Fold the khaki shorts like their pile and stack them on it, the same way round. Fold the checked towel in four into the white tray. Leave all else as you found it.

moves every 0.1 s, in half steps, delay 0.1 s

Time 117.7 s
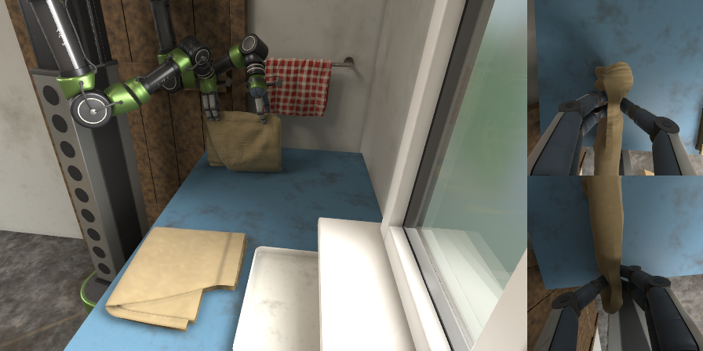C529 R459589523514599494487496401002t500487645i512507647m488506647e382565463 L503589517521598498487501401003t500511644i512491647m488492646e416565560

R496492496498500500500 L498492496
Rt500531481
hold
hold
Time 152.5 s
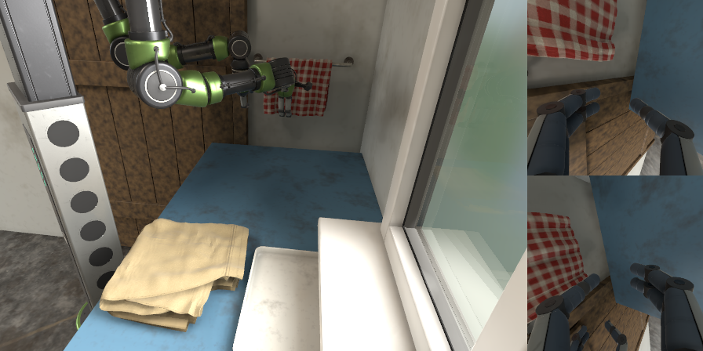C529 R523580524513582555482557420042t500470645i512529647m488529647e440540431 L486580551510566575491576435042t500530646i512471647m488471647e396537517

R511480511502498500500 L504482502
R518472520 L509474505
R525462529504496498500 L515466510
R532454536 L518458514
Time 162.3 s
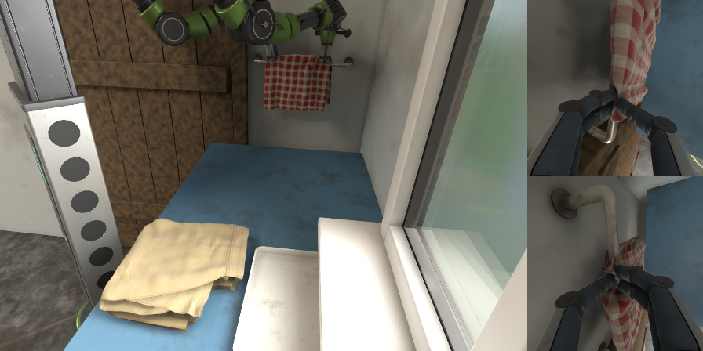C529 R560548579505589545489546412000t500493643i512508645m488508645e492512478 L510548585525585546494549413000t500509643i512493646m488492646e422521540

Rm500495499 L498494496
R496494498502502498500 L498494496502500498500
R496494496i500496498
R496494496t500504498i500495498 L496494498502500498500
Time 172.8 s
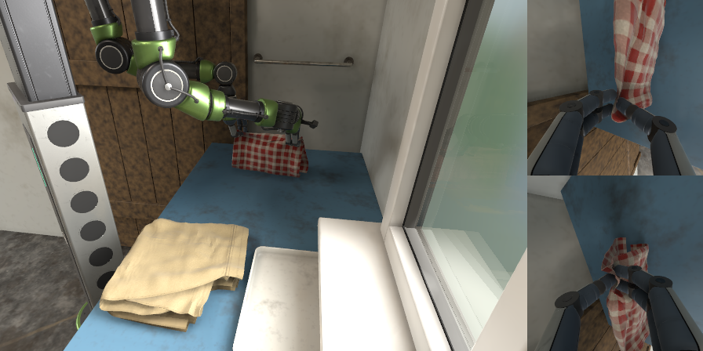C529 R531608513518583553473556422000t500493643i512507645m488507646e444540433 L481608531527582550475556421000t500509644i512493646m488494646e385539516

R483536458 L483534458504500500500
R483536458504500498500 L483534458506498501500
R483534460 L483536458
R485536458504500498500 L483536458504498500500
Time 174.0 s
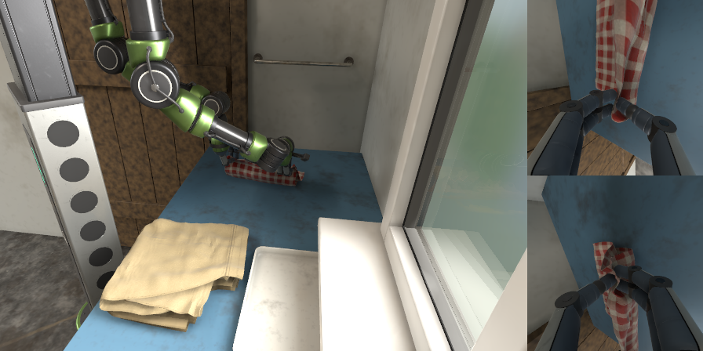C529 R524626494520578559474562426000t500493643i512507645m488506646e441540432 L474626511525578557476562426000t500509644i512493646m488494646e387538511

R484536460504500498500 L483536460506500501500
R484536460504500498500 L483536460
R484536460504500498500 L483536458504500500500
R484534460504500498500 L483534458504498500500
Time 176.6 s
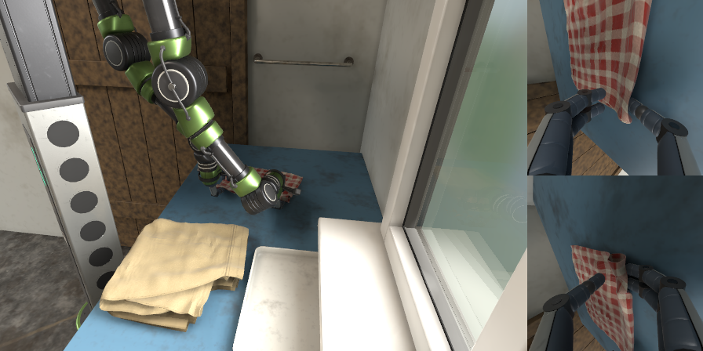C529 R517641475523573565476569432028t500477646i512522647m488522647e455539431 L467641492523572565476569432028t500523645i512479647m488478646e400534499

R492498483 L492498483
R488496479 L488496479
R489492475 L489492475
R487488470 L487488470
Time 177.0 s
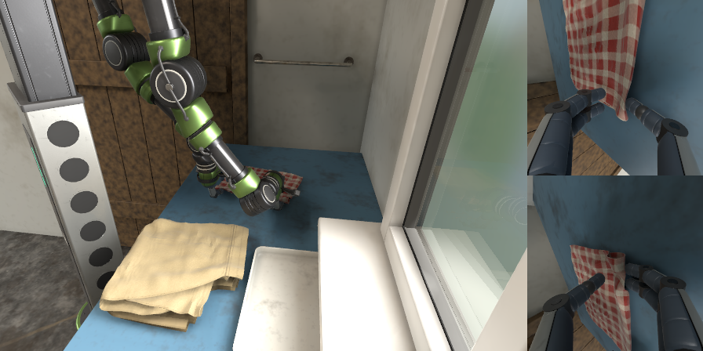C529 R516641472523572565476569432028t500477646i512522647m488522647e454539431 L467641490523572565476569432028t500523645i512478647m488478646e400533498

R487480470 L487482470
R487472472 L487472472
R488460479 L488462479
R494452485 L492452485
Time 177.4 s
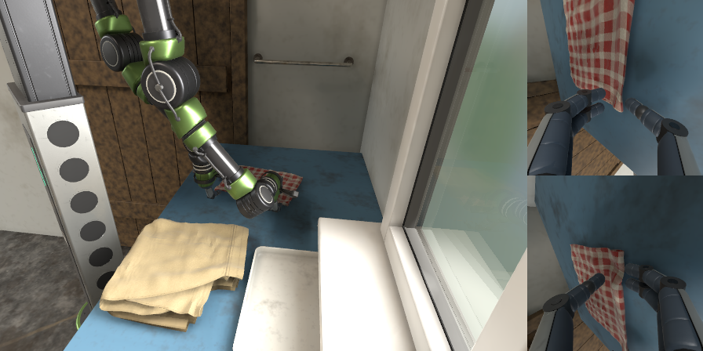C529 R515639468523572565476569432028t500477646i512522647m488522647e449540431 L465639485523572565476569432028t500523645i512478647m488478646e398534498

R496446496 L494448497
R500448504 L500448504
R501456510 L501458510
R501468512 L503468510
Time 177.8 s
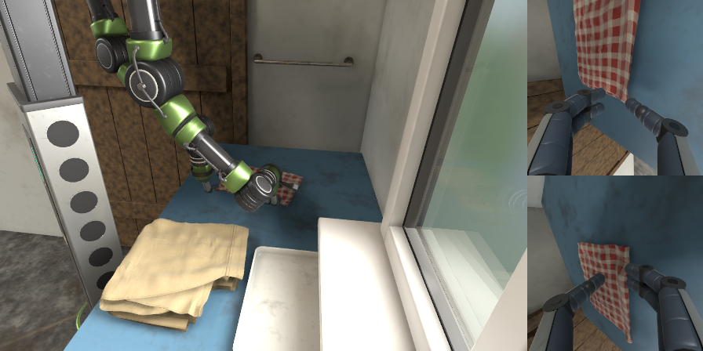C529 R514631466523573565476569431028t500477646i512522647m488522647e440540433 L464631483523572565476569432028t500523645i512478647m488478646e393536501

L501482508
hold
R500496502
hold
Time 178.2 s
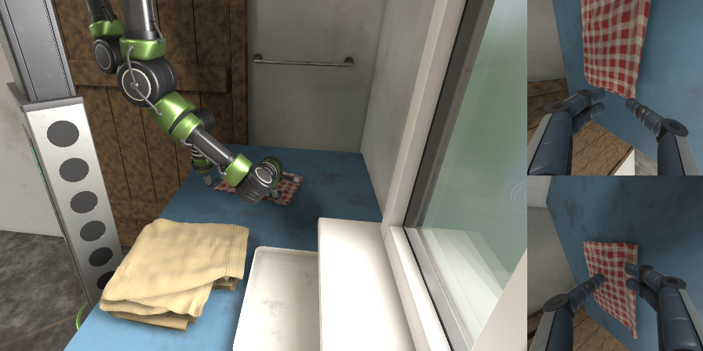C529 R514627468523573565476569431028t500477646i512522647m488522647e436540434 L465627485523572565476569432028t500523645i512478647m488478646e391537502

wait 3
Rt500492500i500508500m500508500 L500498504498498500500t500508500i500492500m500492500
R498498500498498498500 L501496506498496500500
R496496502494494495500 L505496511494492497500
R496496502493490495500 L508494517493490495500
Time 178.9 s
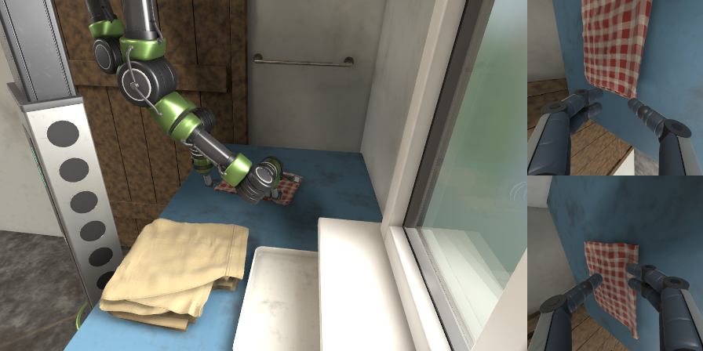C529 R515627468523573565476569431038t500472646i512527647m488527647e436540434 L465627485523573565476569431038t500528645i512473647m488473647e391537503

R494494503489486493500 L513492524489486495500
R492494503485482490500 L516488532487482492500
R491492505481478488500 L522486537485476490500
R489492507480476486500 L523484541483474490500
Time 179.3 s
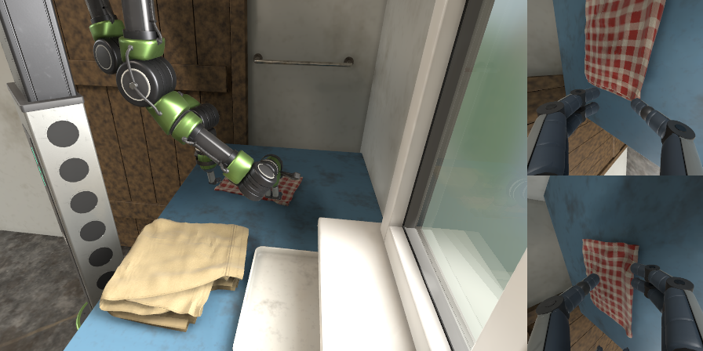C529 R514627468521575562484566426044t500469646i512530647m488530647e435540434 L467626488520576562483565426044t500531645i512471647m488470647e390537505

R489490509480474486500 L527484543481472490500
R487490509480474484500 L527486543481470490500
R489490509478472483500 L529486544479470488500
R487492509478472483500 L529486542479470488500
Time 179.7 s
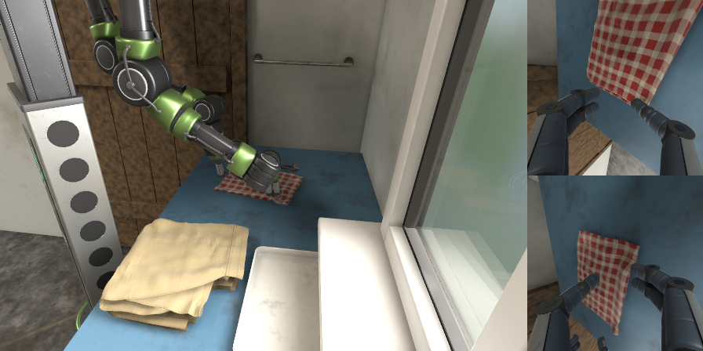C529 R513625469519580556499558418044t500469646i512530647m488530647e433540434 L471624495515581557498558419044t500531645i512470647m488470647e389538508

R487492511478472483500 L528486539479470488500
R485492510478472485500 L528488537481470488500
R485492510478472485500 L526490537481470490500
R485492510478472485500 L526492535479470490500
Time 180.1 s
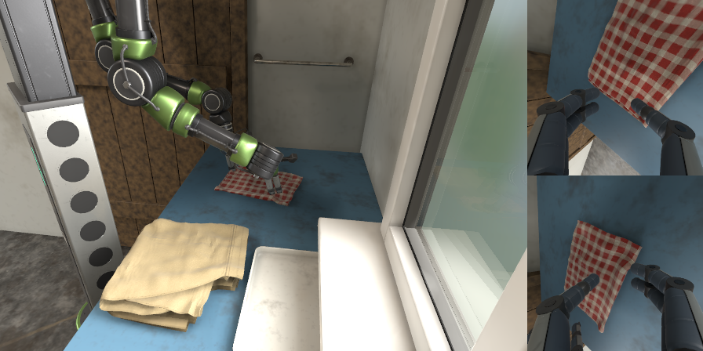C529 R511625470519585549517546413044t500469646i512530647m488530647e430539433 L476622501511586550516548414044t500531645i512470647m488470647e388538511

R484492512478472483500 L528492533479470490500
R484492512478472483500 L529494531479470488500
R484494512479470488500 L527494531481468490500
R484494512481468494500 L527496529483468492500
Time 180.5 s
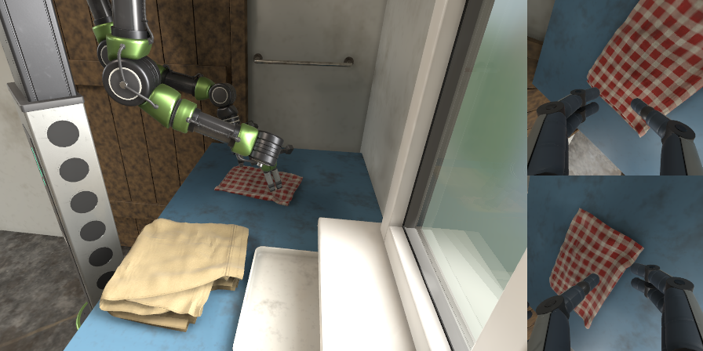C529 R509624472519589541534533412044t500469646i512530647m488530647e428539432 L481621506508591541533537413044t500531645i512470647m488470647e389538512

R484494512482466498500 L527496527485466494500
R484494514482466500500 L529498526485466494500
R482494514482466502500 L529498526484466496500
R482494516482466502500 L528500523484466496500
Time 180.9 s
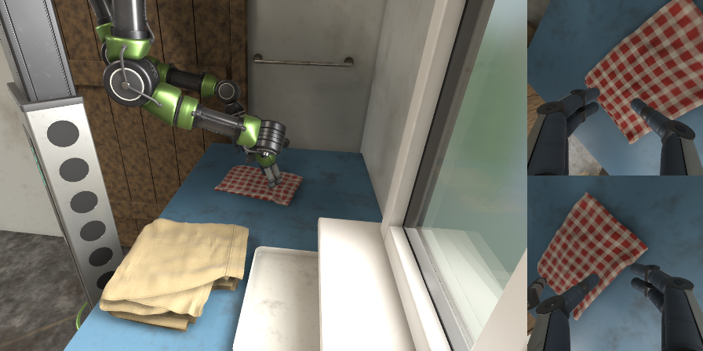C529 R507623474515593534550523417044t500469646i512530647m488530647e429539431 L485621511505594534550527418044t500531645i512470647m488470647e392538514

R482494516482466502500 L528498523484466496500
R480494516484466500500 L526498523484466496500
R480494518484464500500 L528498523484466496500
R478496518484464500500 L528498523484466496500
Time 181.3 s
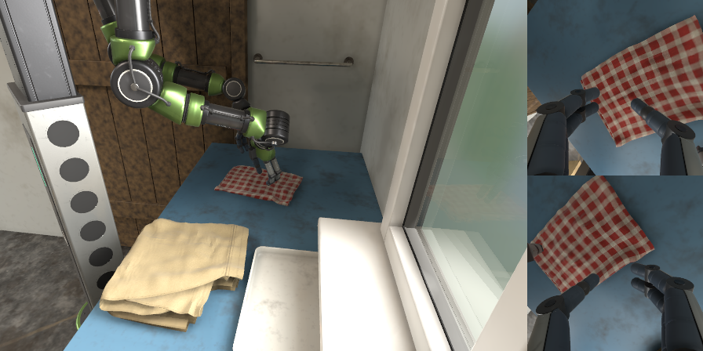C529 R504622476509596527565515426044t500469646i512530647m488530647e432539430 L490621514501597526565519426044t500531645i512470647m488470647e396536515

R478496520482464502500 L528498521485466494500
R478496520482466502500 L528500519485466494500
R477496522482466500500 L528498519485466494500
R475496521482466500500 L528500517484466496500
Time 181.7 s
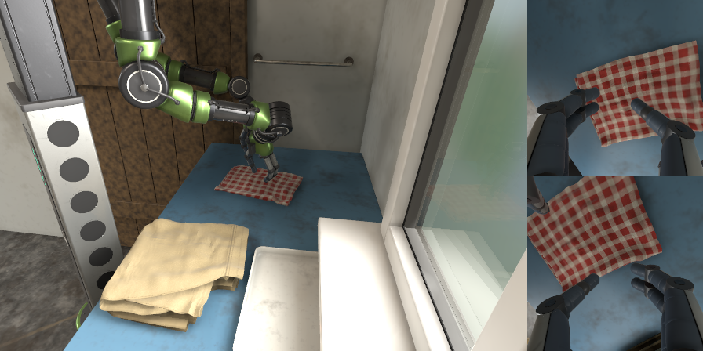C529 R501622479504598519579509439044t500469646i512530647m488530647e436540430 L495621518499598518578512439044t500531645i512470647m488470647e400535516

R475496521482466500500 L526498515484466496500
R475496521482466502500 L526498515484466496500
R475496521484468502500 L525500513486468496500
R478496520486472500500 L523500511486472496500
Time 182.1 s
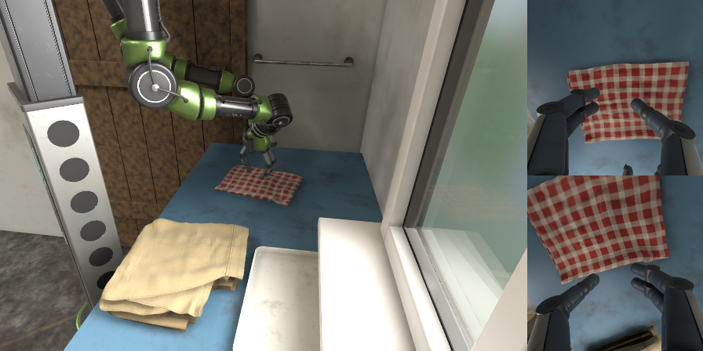C529 R497622482501600509589503454044t500469646i512530647m488530647e439540430 L499621520499600509589505454044t500531645i512470647m488470647e404534518

R480496516488476501500 L519500508488476497500
R484498512490482501500 L513500506490482497500
R489498509494486501500 L508498503494486497500
R491498507496492500500 L506498501
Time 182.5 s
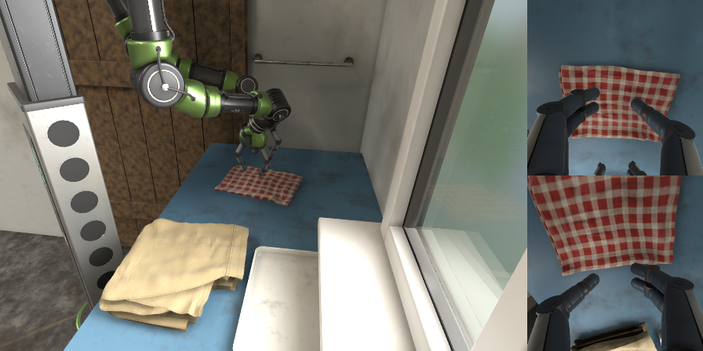C529 R494621485500600502594500467044t500469646i512530647m488530647e442540432 L503622522499600501594501467044t500531645i512470647m488470647e407532519

L502498500498494500500
hold
hold
L498498500500500500500
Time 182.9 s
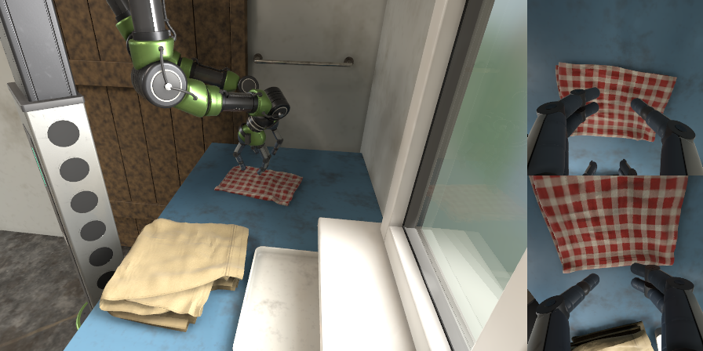C529 R493621486500600500596500470044t500469646i512530647m488530647e442540432 L504621522500600500596500471044t500531645i512470647m488470647e408532519

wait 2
R498504500 L498504500
R498518500e504518502 L498518500e502518500
R498536500e504536502 L496536500e502536500
R498554500e504552502 L496554500e502550500
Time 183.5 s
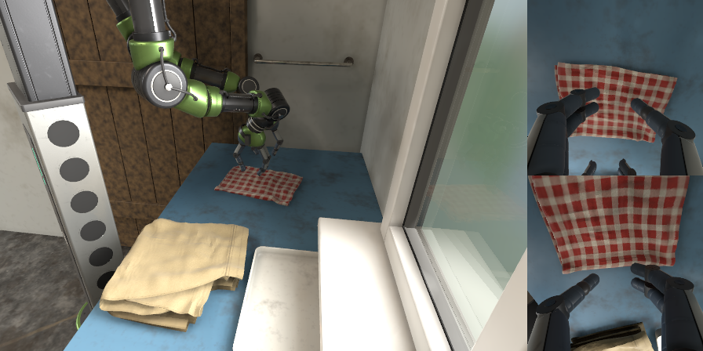C529 R493623486500600500596500470044t500469646i512530647m488530647e443540432 L504623522500600500596500471044t500531645i512470647m488470647e408532519

R498560500e504556502 L498560500e504554500
R498558500e504556502 L498558500e502556500
R498544500e500552500 L498544500e498554500
L498524500
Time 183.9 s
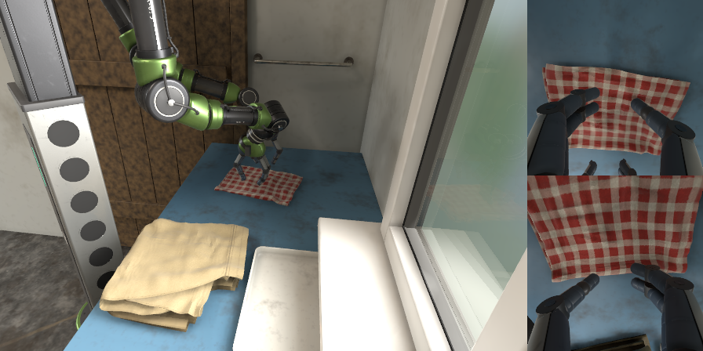C529 R493632486500600500596500470044t500469646i512530647m488530647e443549433 L504632522500600500596500471044t500531645i512470647m488470647e408540519

hold
hold
hold
R498506500500498500500 L498506500
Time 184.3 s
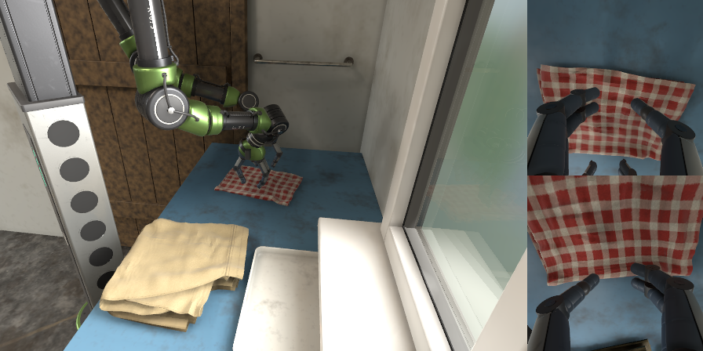C529 R493634486500600500596500470044t500469646i512530647m488530647e442553432 L504634522500600500596500471044t500531645i512470647m488470647e408545519

R500512500500496500500 L498512500
R500520500 L498520500
R500526500 L500524500
R500530500 L500528500
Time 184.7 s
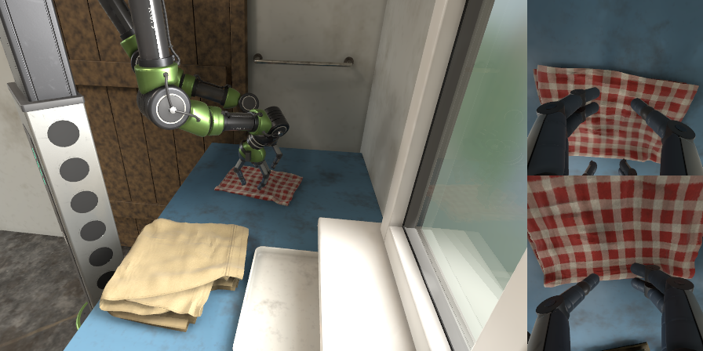C529 R493636486500600500596500472044t500469646i512530647m488530647e443553433 L504637522500600500596500471044t500531645i512470647m488470647e409545519

R500530500 L500530500
R500528500 L500528500
R500524500 L498524500
R500520500 L500518500
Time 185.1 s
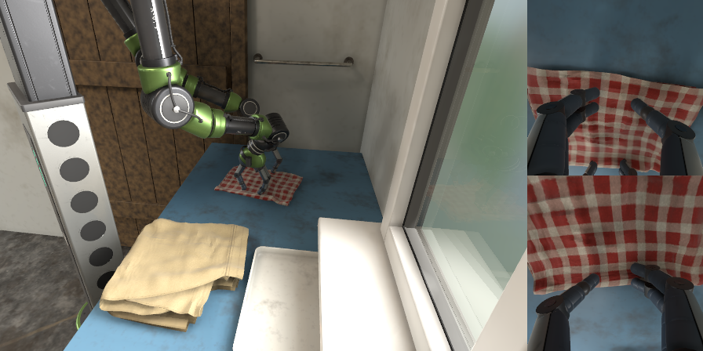C529 R494641486500600500596500472044t500469646i512530647m488530647e445553434 L504641522500600500596500471044t500531645i512470647m488470647e412543520

R498516500 L496514500
R498512500 L498510500
R498508500 L498508500
hold
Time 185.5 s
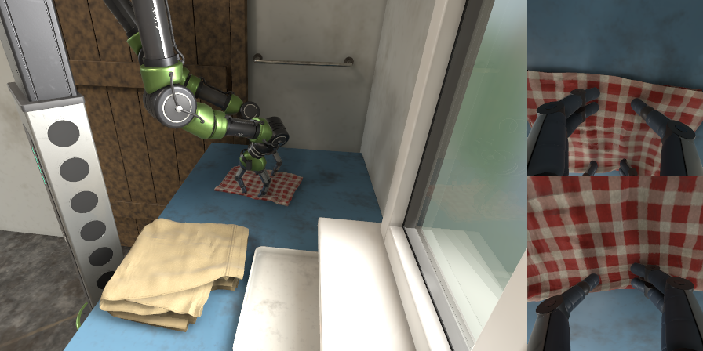C529 R494644486500600500596500472044t500469646i512530647m488530647e446553435 L505644522500600500596500471044t500531645i512470647m488470647e415542520

R498506500 L498506500
hold
hold
L496504500
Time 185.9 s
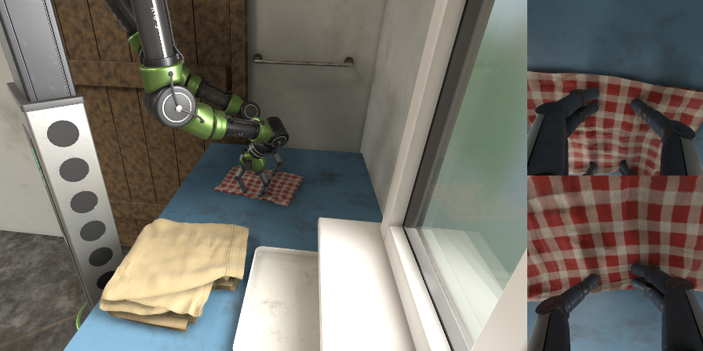C529 R494644486500600500596500472044t500469646i512530647m488530646e446553435 L505644522500600500596500471044t500531645i512470646m488470646e416541520

hold
Rt500499500
Lm500501500
Rt500505500i500495500m500495500 Lt500495500i500505500m500505500
hold
Lt500495500m500505500
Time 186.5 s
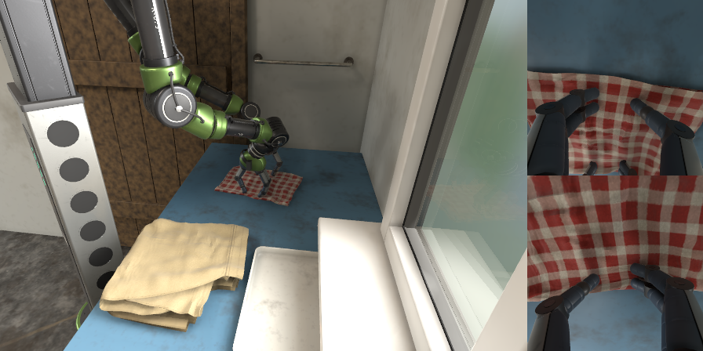C529 R494644486500600500596500472041t500470645i512528646m488528646e446553435 L505644522499600500596501471041t500529645i512471646m488471646e416541520

Rt500505500i500495500m500495500 Lt500495500i500504500m500505500
Rt500505500i500495500 Lt500495500i500504500m500505500
Rt500505500m500496500 Lt500495500m500505500
Rt500505500i500496500m500496500 Lt500495500i500504500m500505500
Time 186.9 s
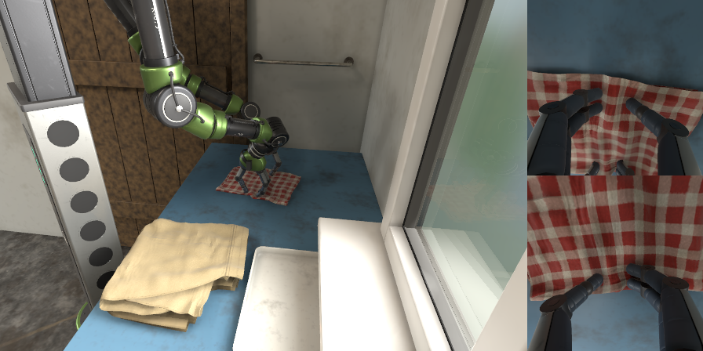C529 R494644486500600500596500472031t500475645i512523646m488524646e446553435 L505644522500600500596500471031t500523645i512475646m488476646e416541520

Rt500505500i500496500m500496500 Lt500495500
Ri500496500m500496500 Lt500495500i500504501m500504500
Rt500504500i500496500m500496500 Lt500495500m500504500
Rt500504500i500496500m500496500 Lt500495500i500504500m500504500
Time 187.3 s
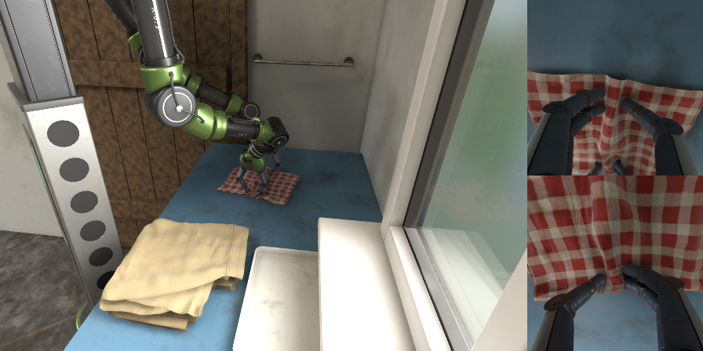C529 R494644486500600500596500472023t500480645i512519646m488520646e446553435 L505644522500600500596500471021t500517645i512478646m488480646e416541520

Rt500504500i500496500m500496500 L496504500t500495500i500504500m500505500
Rt500504500i500496500m500496500 Lt500495500i500504500
Rt500504500i500496500m500496500 Lt500495500i500504500m500504500
Rt500504500i500496500m500496500 Lt500495500i500504501m500504500
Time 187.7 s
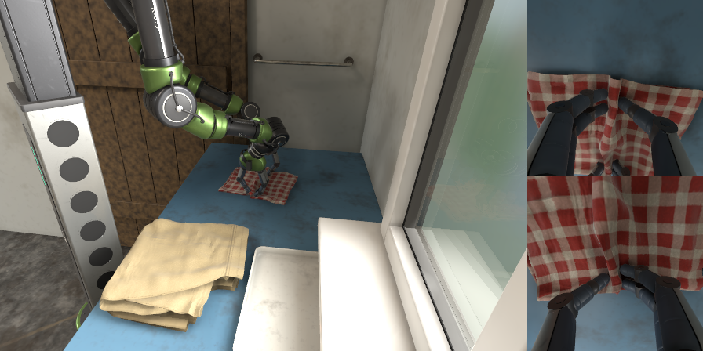C529 R494644486500600500596500472015t500484645i512515646m488516646e446553435 L505644522500600500596500471012t500512646i512482646m488484646e416541520

Rt500504500i500496500m500496500 Lt500495500m500505500
Ri500496500m500496500 Lt500494500i500504500m500505500
Rt500499500i500496500m500496500 Lt500494500i500505500m500505500
Ri500495500m500496500 Lt500499499i500505500m500506499
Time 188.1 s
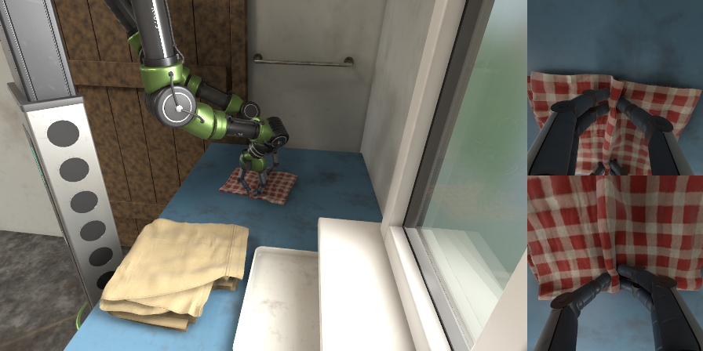C529 R494644486500600500596500472009t500486645i512512646m488512646e446553435 L505644522500600500596500471006t500508647i512485647m488486647e416541520

Rm500495500 Li500505500m500507499
R496506498i500495500 Li500506500m500502499
Ri500499500m500495500
Rt500499500m500495500 Li500501499m500502499
Rm500495500 Lt500492497i500505498m500507498
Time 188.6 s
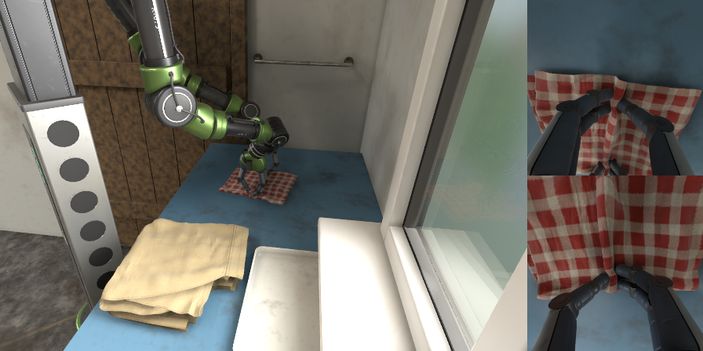C529 R494644486501600500596500472009t500484645i512510647m488509647e446553435 L505644522500600500596500471004t500510646i512490647m488488647e416541520

Rm500499500 Lt500486494i500509496m500512496
Rt500507498i500494498m500495498 Lt500482491i500513495m500515494
Rt500513495i500490496m500491495
Rt500517493i500487494m500488494 Li500512495
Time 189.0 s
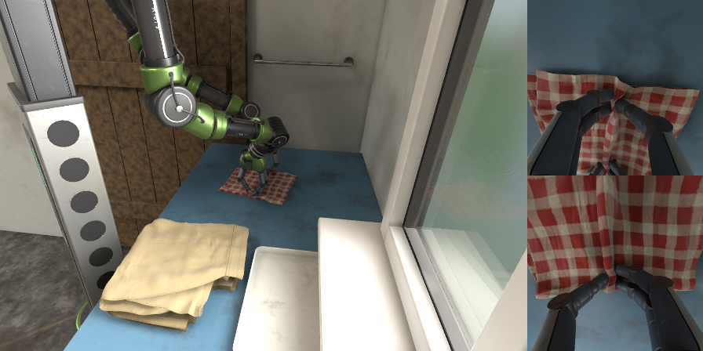C529 R494644486500600500596500472008t500483645i512509646m488506647e446553435 L505644522500600500596500471000t500507645i512490646m488490646e416541520

hold
R496504498
hold
L494504499500498500500
hold
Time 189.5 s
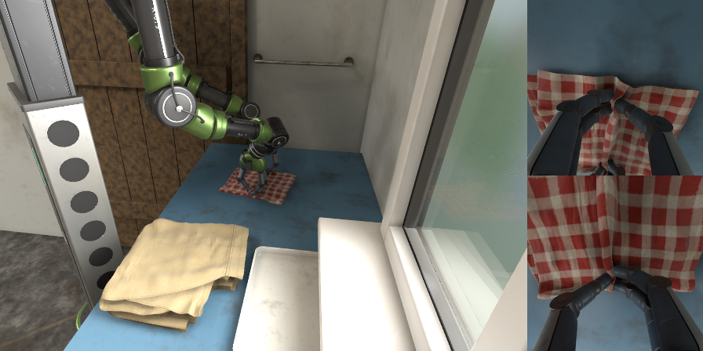C529 R494644486500600500596500472000t500487644i512506644m488503645e446553435 L505644522500600500596500471000t500507645i512491646m488491646e416541520

hold
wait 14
R496500498 L494500499
R496496498 L494496499
R496490498 L494490499500500498500
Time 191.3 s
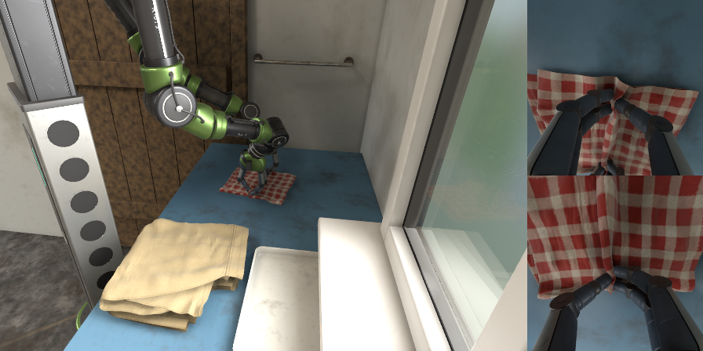C529 R494644486500600500596500472000t500487644i512506644m488503645e446553435 L505644522500600500596500472000t500507645i512491646m488491646e416541520

R496482498498500498500 L496482500
R496478500498500496500 L496476500498500496500
R496474500 L496472500498500496500
R496474500499500494500 L496472502499500494500
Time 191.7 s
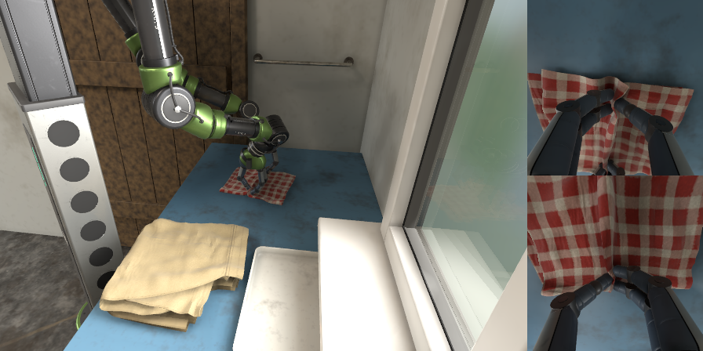C529 R494642486501600500596499472000t500488643i512505645m488503645e445553434 L505642522501600500596499472000t500506645i512491646m488491646e412543520

R498474500499500494500m500491496 L498472502499500494500
R498474500497500492500 L498474502497500494500
R498474500 L498474500497500492500
R496474500497500492500t500512495 L496474500497500492500
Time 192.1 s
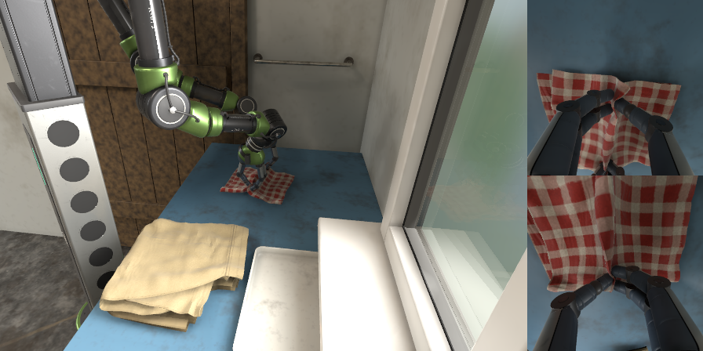C529 R494638486504600499596496472000t500489643i512504644m488503645e443553432 L505638522504600499596496472000t500506645i512491646m488491646e408545519

R496474500 L496474500
R496478500499500494500 L496478502499500494500
R498484500498500496500 L498484502
hold
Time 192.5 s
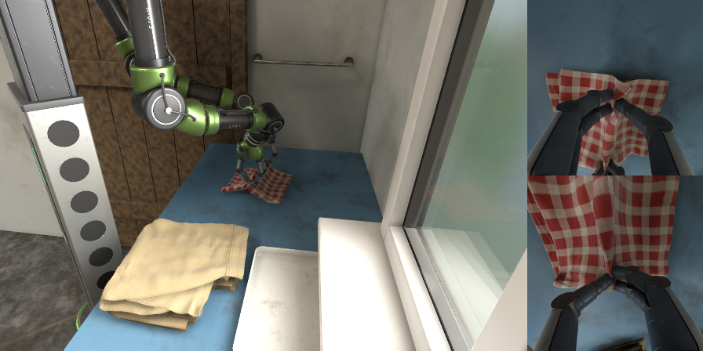C529 R494634486508600498596492472000t500489643i512504644m488503645e441553431 L504634522508600498596492472000t500506645i512491646m488491646e403547519

hold
hold
L498498500
hold
hold
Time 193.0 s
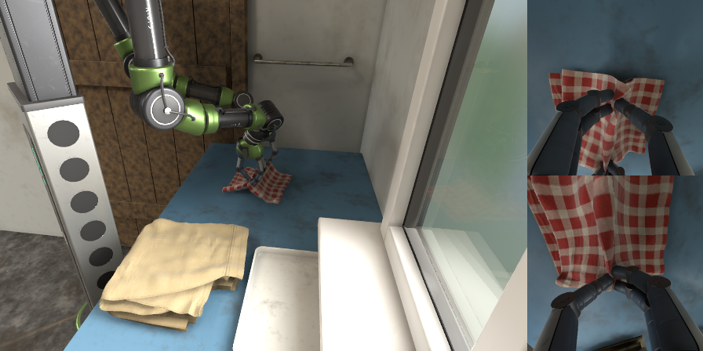C529 R494633486509600497596491472000t500489643i512504644m488503645e440553430 L504633522509600498595490472000t500506645i512491646m488491646e402547519

R496494500500500498500 L498494500498500498500
R496490500498500496500 L498490500498500496500
R496480500497500492500 L498480500497500492500
R496472500497500488500 L496472500497500488500
R496466500496500485500 L496466500496500485500
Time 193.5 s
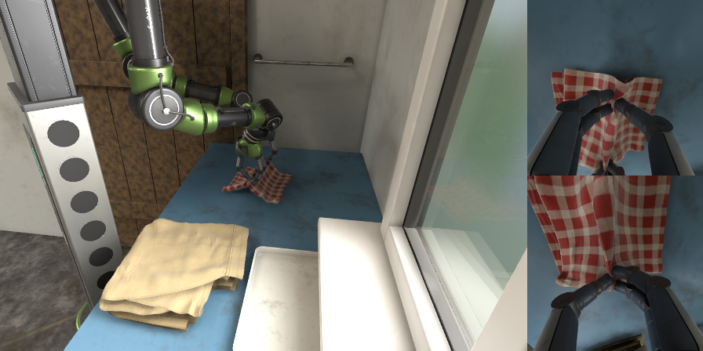C529 R494632486511599497595489472000t500489643i512504644m488503645e439553430 L504632522511599497595489472000t500506645i512491646m488491646e401548519

R496462500496500485500 L496464502496500485500
R496462500496500483500 L496462502494500483500
R498460500496500483500 L496460502494500483500
R496462500496500483500 L498460500496500483500
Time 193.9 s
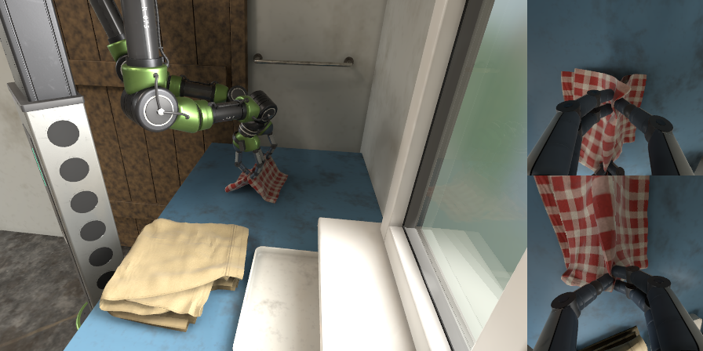C529 R494626486519598494594480472000t500489643i512504644m488503645e437553427 L504626522519598494594480472000t500506645i512491646m488491646e395549519

R496460500496500483500 L498460500496500483500
R496462500494500483500 L498460500496500483500
R498462500494500483500 L496460502494500483500
R498462500494500483500 L498460500494500483500
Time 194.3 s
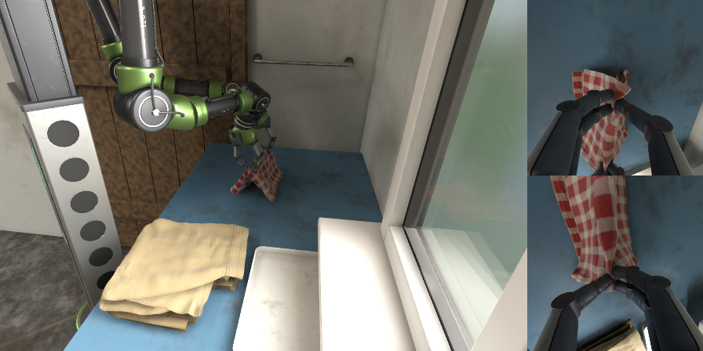C529 R493620486528596492592471473000t500489643i512504644m488503645e434552424 L504620522528596492592471473000t500506645i512491646m488491646e390551519

R500460500496500485500 L498460500494500483500
R500462498496500485500 L500462500496500483500
R500464498496500485500 L500464500496500485500
R498472498495500487500 L500472500497500488500
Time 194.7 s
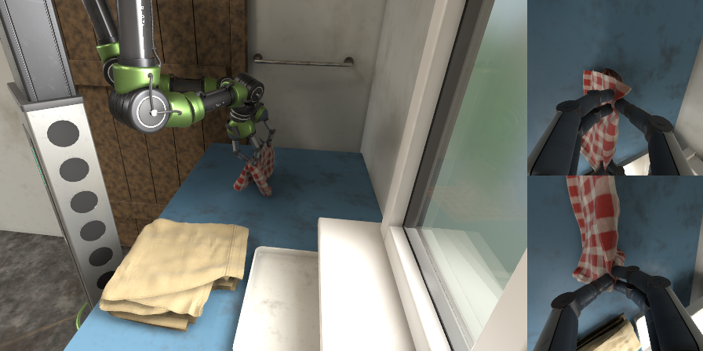C529 R494614486536593490589463474000t500489643i512504644m488503645e433552421 L505614522536593489589462474000t500506645i512491646m488491646e385552518

R498480500497500490500 L500480500497500492500
L500488500
R500494500
hold
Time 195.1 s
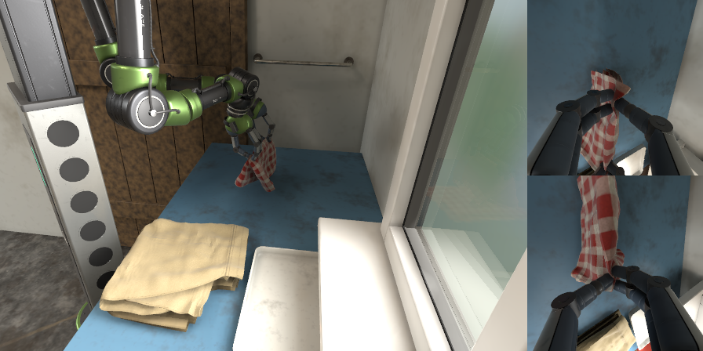C529 R494610486541590488587457474000t500489643i512504644m488503645e433552420 L505610522541590488587457474000t500506645i512491646m488491646e383552518

L498498500
hold
hold
hold
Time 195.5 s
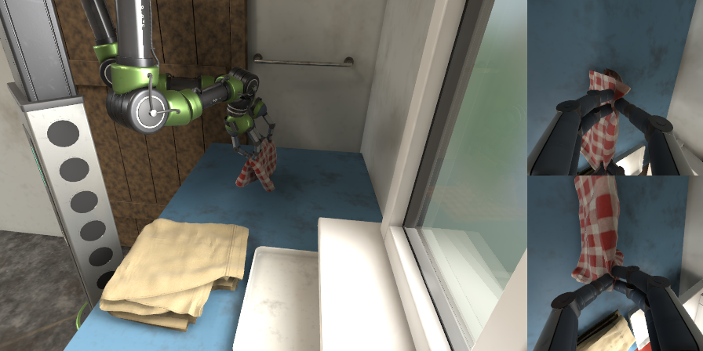C529 R494610486542590488586456475000t500489643i512504644m488503645e433552420 L505610522541590487586457474000t500506645i512491646m488491646e383552518

R496498500 L498498502
R495498506 L495498506 B499499498
R495498511500498500500 L494498513500498498500 B498498496
R494500519500496500500 L492498519 B497496494
